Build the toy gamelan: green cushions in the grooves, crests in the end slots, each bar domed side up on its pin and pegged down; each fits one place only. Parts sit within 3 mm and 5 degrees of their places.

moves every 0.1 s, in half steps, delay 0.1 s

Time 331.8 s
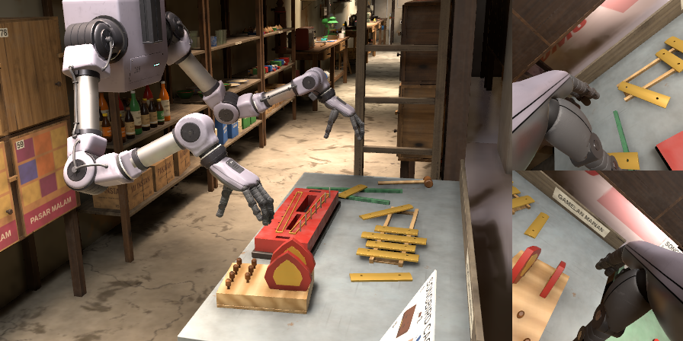C517 R490625561500600500596500471096t515488623i526605624m505606625r484606622l460602603e395607591 L572625746500600500404500529096t515512623i526395624m505394625r484394622l460398603e472600761

hold
Lm500502500
Lm500519499r501511501l501502501
Lm500544485r504542494l505524507
Li500501500m500556462r505563467l511553495
Lm500543456r504552447l512561467
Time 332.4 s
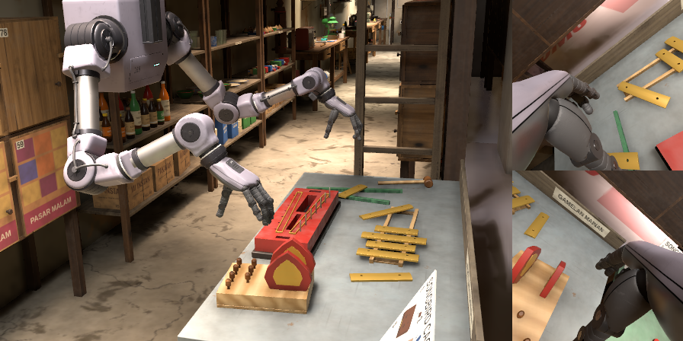C517 R490625561500600500596500471096t515488623i526605624m505606625r484606622l460602603e395607591 L572625746500600500404500529081t515512623i526395625m505438610r488436615l466424610e472600761

Lm500519468r501524456l508540453
Lr500505478l502512465
Lm500501494r500501493l499498484
Lm500500495r500500495l500499494
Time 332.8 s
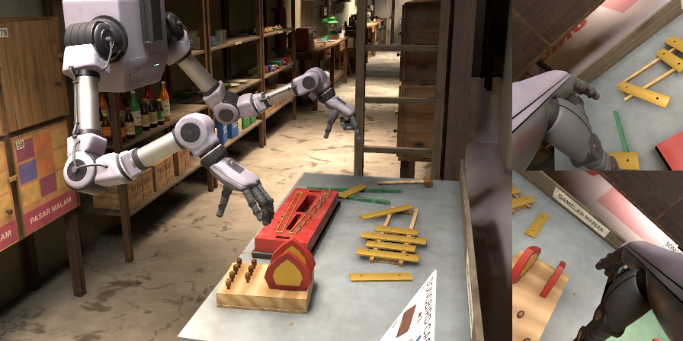C517 R490625561500600500596500471096t515488623i526605624m505606625r484606622l460602603e395607591 L572625746500600500404500529071t515512623i526396624m505457578r489461570l473463563e472600761

R500494500 L500494500l500500496
R500480500e500482500 L500480500e500482500
R500466500e500464500 L500466500e500464500
R502458500e498454502 L502458500e500454500
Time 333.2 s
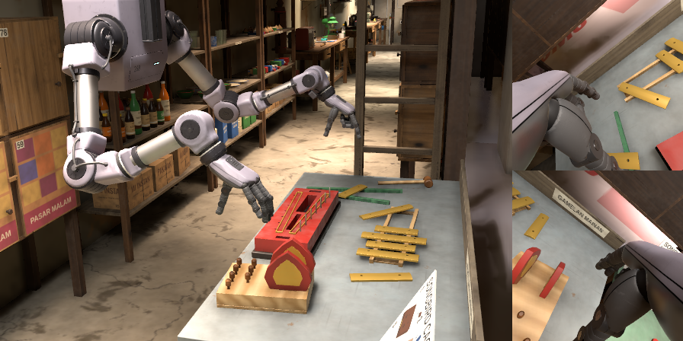C517 R490622561500600500596500471096t515488623i526605624m505606625r484606622l460602603e395606591 L572622746500600500404500529071t515512623i526396624m505456574r489460566l473463560e472599761

R500468500e498464502 L500468500e498462498
R500480500e500478500 L500480500e500478500
hold
hold
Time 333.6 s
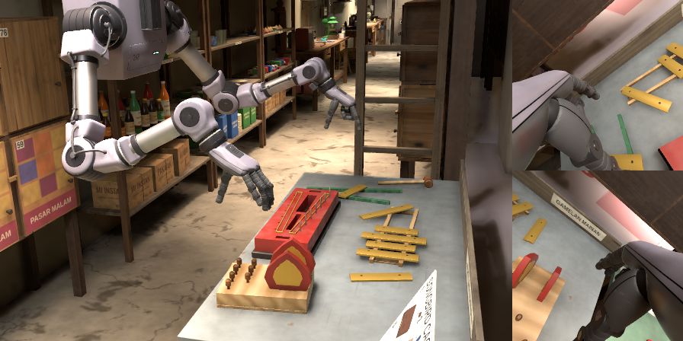C517 R490616561500600500596500471096t515488623i526605624m505606625r484606622l460602603e395598591 L572616747500600500404500529071t515512623i526396624m505456574r489460566l473463560e472591761

L500498500
hold
L498500500t500499500i500502501
R505484505499498496500 L480508502500504500500t500496501i499508501
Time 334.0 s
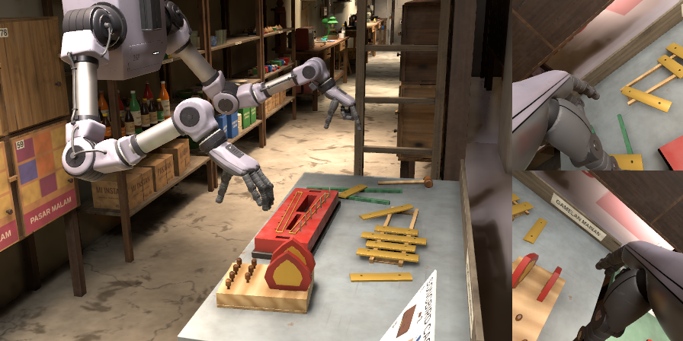C517 R490616561500600500596500471096t515488623i526605624m505606625r484606622l460602603e395598591 L572616746500600500404500529071t515512623i526396625m505456574r489460566l473463560e472591761

R514460510496496491500 L456520506500510500500t500493501i499512501
R521438514493494485500 L429534511500516500500t500491501i499513500
R526424520492492479500 L411542512500520500500t500489501i499511500
R525412526492492477500 L401546512500522500500t500489500i499510500
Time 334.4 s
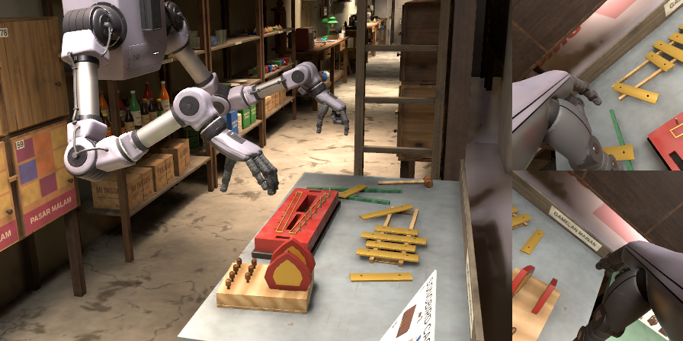C517 R494607564508600497596491474096t515488623i526605624m505606625r484606622l460602603e396598590 L562621748500600500407500537056t515504624i524409626m505456574r489460566l473463560e464594768

R521410527492492477500 L401546512498524500500t500489500i499510500
R519410527492490477500 L413542512498522502500t500489500i500506500
R515418528492490479500 L432532508498516502500t500489500i500505500
R511426524492492481500 L458520504498510500500t500499500
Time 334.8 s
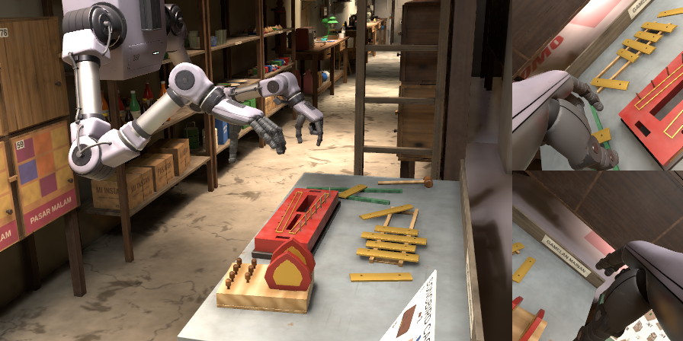C517 R499586570527596492594472482096t515488623i526605624m505606625r484606622l460602603e400597589 L541631750500600500415500552035t515489625i523420626m505456574r489460566l473463560e443593786

R506444519495494485500 Lt501488499i499515498m500500498r500500498l500500499
R504464511496496491500 Lt500502500i500502500m500501500r500500499l500499500
R503486504499498496500 Lt500498500m500500501l500500501
Lt499500500i500495501m500500501r500500501l500500501
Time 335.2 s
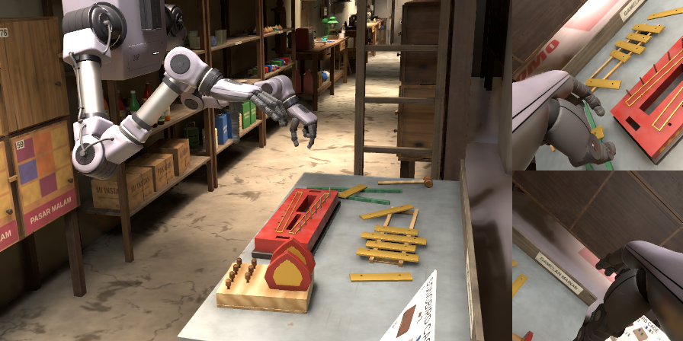C517 R500577572534593490592464486096t515488623i526605624m505606625r484606622l460602603e402596589 L539632750500600500416501554029t515485624i523426625m505457574r489460565l473462559e441592788

L498500500t499498500i500498500
hold
R500500500 B505500500
B516501500
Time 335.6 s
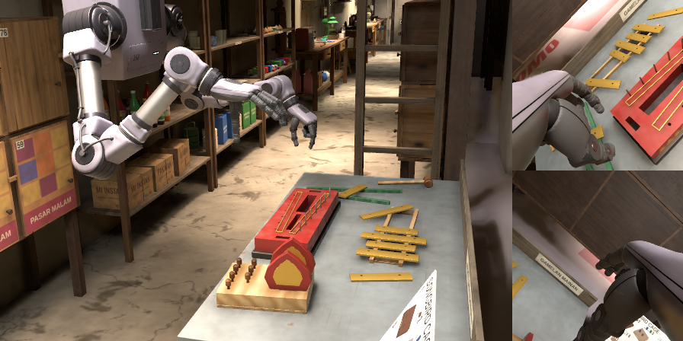C517 R500578572534593490592464486096t515488623i526605624m505606625r484606622l460602603e402596588 L539632750500600500416500554028t515484624i523424626m505457574r489460566l473462560e441592788

B532502500
B545503500
B556504499
B560504499
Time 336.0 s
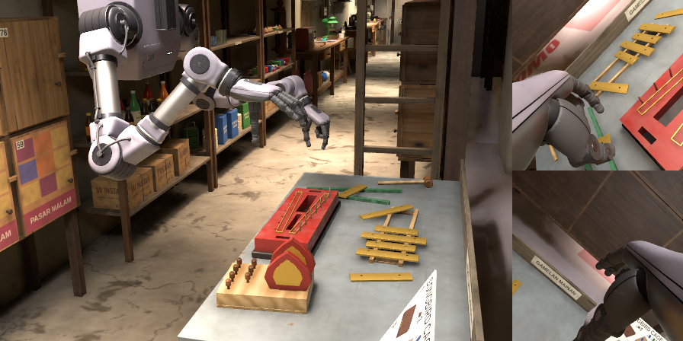C517 R517578568535593490592464486096t515488623i526605624m505606625r484606622l460602603e418596584 L556632746500600500416501554028t515484624i523424625m505457574r489460566l473462560e458592784

B562504500
B558504500
B550504500
B539503500
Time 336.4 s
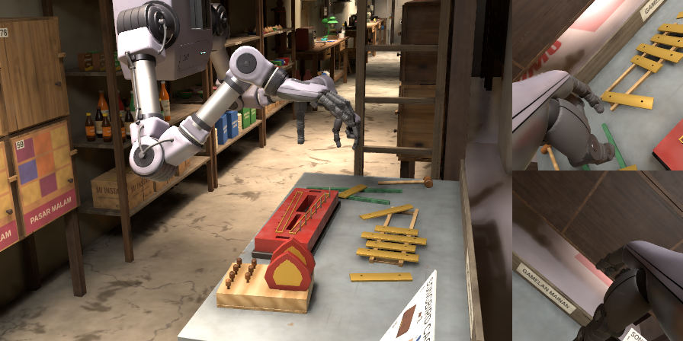C517 R539577563535593490592464486096t515488623i526605624m505606625r484606622l460602603e437596580 L578631741501600500416501554028t515484624i523424625m505457574r489460566l473462560e477592779

B526502500
B511501500
hold
hold
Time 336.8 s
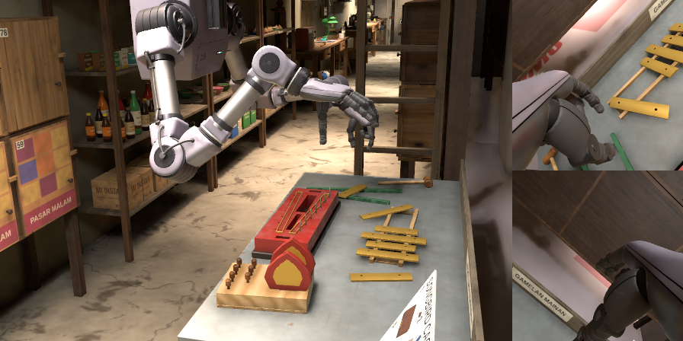C517 R547578561534593490592465486096t515488623i526605624m505606625r484606622l460602603e449596577 L586632739500600500416500554028t515484624i523424625m505457574r489460566l473462560e489592777

hold
hold
hold
hold
L500492512
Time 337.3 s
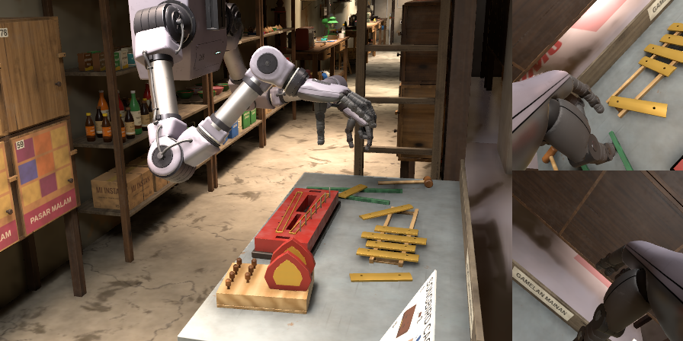C517 R547578561534593490592465486096t515488623i526605624m505606625r484606622l460602603e449596577 L586632739500600500416500554028t515484624i523424625m505457574r489460566l473462560e489592777

L499486529
L499502551
L500528567
L499552573
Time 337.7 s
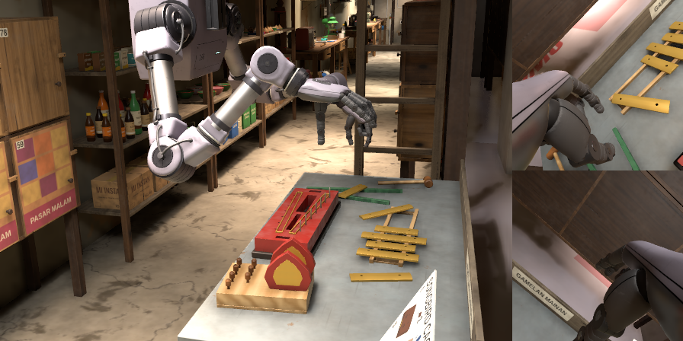C517 R547578561534593490592464486096t515488623i526605624m505606625r484606622l460602603e449596577 L586631746500600500416500554028t515484624i523424625m505457574r489460566l473462560e488584787

L499568573
L499578563
L500584553
L500588543
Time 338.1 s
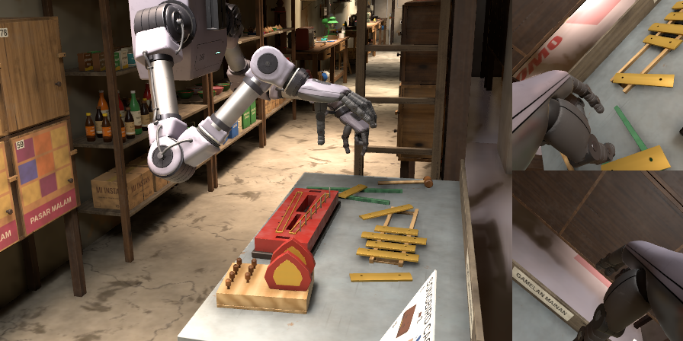C517 R547578561534593490592465486096t515488623i526605624m505606625r484606622l460602603e449596577 L586646761500600499416500554028t515484624i523424625m505457574r489460566l473462560e487583787

L498592535
L499592527
L499588518
L499570508
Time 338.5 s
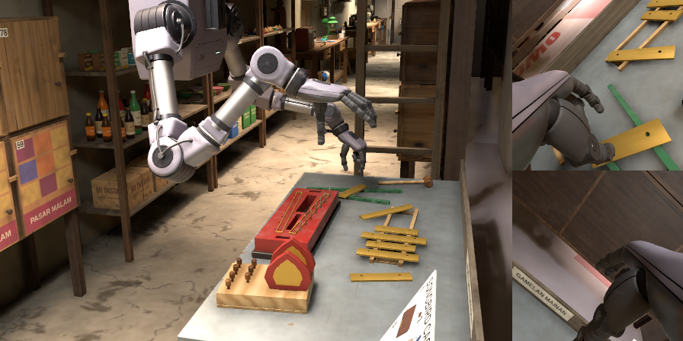C517 R547578561534593490592465486096t515488623i526605624m505606625r484606622l460602603e449596577 L585665768500600499416500554028t515484624i523424625m505457574r489460566l473462560e490590779

L498552502
L500528500
hold
hold
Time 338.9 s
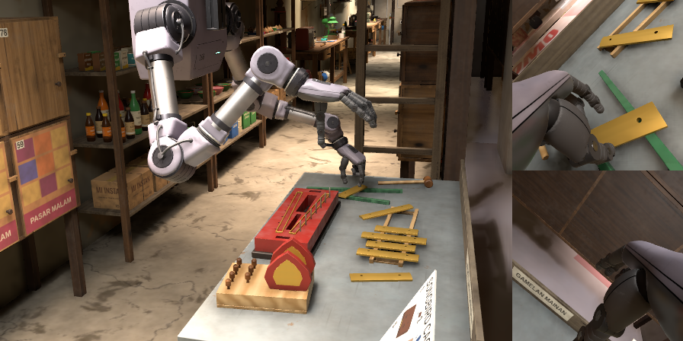C517 R547578561534593490592465486096t515488623i526605624m505606625r484606622l460602603e449596577 L585674768500600499416501554028t515484624i523424625m505457574r489460566l473462560e493592774

hold
hold
hold
L500510500
L498520500500498500500
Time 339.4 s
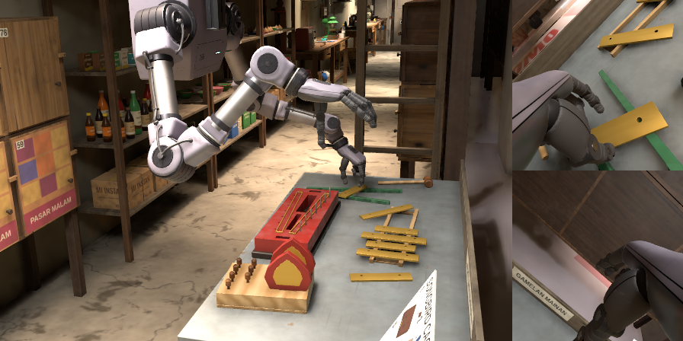C517 R547578561534593490592465486096t515488623i526605624m505606625r484606622l460602603e449596577 L585674768500600500416500554028t515484624i523424625m505457574r489460566l473462560e493592774

L498526500
L500528502
L502524500
L500518500
